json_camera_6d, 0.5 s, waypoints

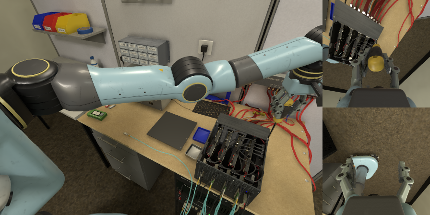R -81 709 131, 1 74 67, -51 58 -63, 104. L 408 17 517, 13 72 68, 99 -1 -17, 31. Camera 1419, -6 -76 -65
{"right": {"position": [-0.081, 0.709, 0.131], "rotation": [0.858, 0.337, -0.388, -0.514, 0.583, -0.629], "gripper": 0.104}, "left": {"position": [0.408, 0.017, 0.517], "rotation": [0.112, -0.693, 0.712, 0.986, -0.014, -0.169], "gripper": 0.031}}

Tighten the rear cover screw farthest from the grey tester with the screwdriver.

{"right": {"position": [-0.081, 0.709, 0.131], "rotation": [0.858, 0.336, -0.388, -0.514, 0.583, -0.629], "gripper": 0.104}, "left": {"position": [0.408, 0.020, 0.523], "rotation": [0.704, -0.544, 0.455, 0.700, 0.424, -0.575], "gripper": 0.000}}
